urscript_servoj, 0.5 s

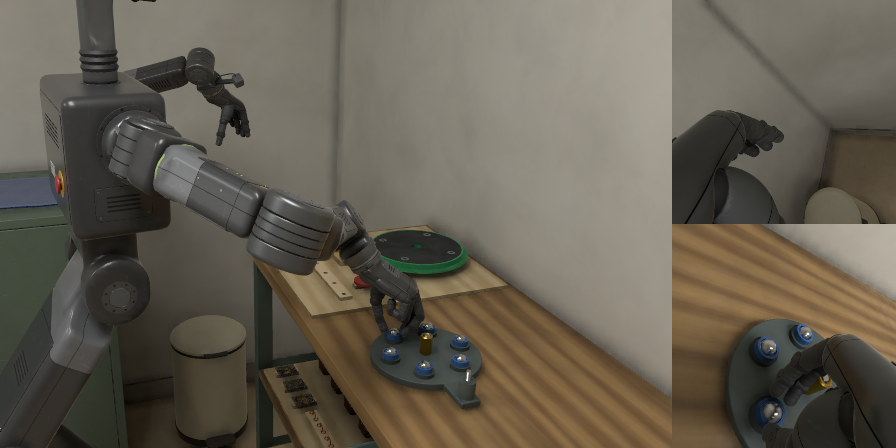R joints 70 73 -94 121 -147 74 -83, 406 -366 45, 0 0 -100, 82 -57 0, 22, tips 15 28 124, 24 66 126, 6 66 125, -10 42 58, -22 40 53. L joints 32 80 -18 123 56 -92 64, 400 428 224, 0 0 -100, -85 -53 0, 96, tips 15 12 123, 21 -106 124, 4 -106 125, -13 -107 122, -28 -104 102. Torso joints 355. Base. Camera -253 -1316 668, 46 82 -35, 88 -48 3
servoj([1.2143, 1.2778, -1.6432, 2.1205, -2.5626, 1.2938, -1.4424]) # right
rq_move(196) # right
set_thumb([0.015, 0.028, 0.124]) # right
set_index([0.024, 0.066, 0.126]) # right
set_middle([0.006, 0.066, 0.125]) # right
set_ring([-0.010, 0.042, 0.058]) # right
set_little([-0.022, 0.040, 0.053]) # right
servoj([0.5583, 1.3968, -0.3082, 2.1495, 0.9809, -1.5982, 1.1138]) # left
rq_move(0) # left
set_thumb([0.015, 0.012, 0.123]) # left
set_index([0.021, -0.106, 0.124]) # left
set_middle([0.004, -0.106, 0.125]) # left
set_ring([-0.013, -0.107, 0.122]) # left
set_little([-0.028, -0.104, 0.102]) # left
set_torso([0.355])
set_base([0.000, 0.000, 0.0000])

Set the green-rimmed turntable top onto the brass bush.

servoj([1.2992, 1.2370, -1.5718, 2.1159, -2.4417, 1.3736, -1.5238]) # right
rq_move(177) # right
set_thumb([0.015, 0.023, 0.124]) # right
set_index([0.024, 0.071, 0.125]) # right
set_middle([0.006, 0.071, 0.125]) # right
set_ring([-0.010, 0.041, 0.065]) # right
set_little([-0.021, 0.039, 0.059]) # right
servoj([0.7481, 1.1182, -0.4303, 2.0862, 0.8538, -1.7360, 1.0601]) # left
set_base([0.000, 0.000, 0.0002])
